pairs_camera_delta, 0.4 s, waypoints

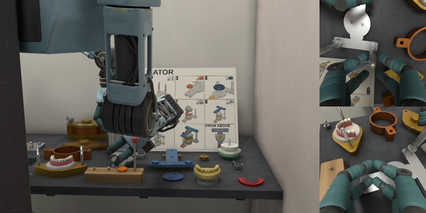R -131 144 1159, -69 61 40, 37 -18 91, 0, tips 19 -5 131, 19 8 131, -19 6 129, -19 -7 129. L -156 67 1278, 2 98 18, -100 2 1, 17, tips 19 16 131, 19 -17 131, -19 -15 131, -19 15 131. Base. Camera 398, -1 -98 -19

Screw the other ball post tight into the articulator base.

R: position x=+0 y=+6 z=+0 rotation rx=-0.2 ry=+0.0 rz=+0.0 thumb thumb_x=+0 thumb_y=+1 thumb_z=-1 index index_x=+0 index_y=-3 index_z=-2 middle middle_x=+0 middle_y=-1 middle_z=-1 ring ring_x=+0 ring_y=+1 ring_z=+0 | L: position x=-12 y=+1 z=-4 rotation rx=-0.7 ry=-39.6 rz=-7.6 grip=+1 thumb thumb_x=+0 thumb_y=+1 thumb_z=+0 index index_x=+0 index_y=+0 index_z=+0 middle middle_x=+0 middle_y=-1 middle_z=+0 ring ring_x=+0 ring_y=+1 ring_z=+0 | base forward=+0 left=+0 turn_left=+0.0
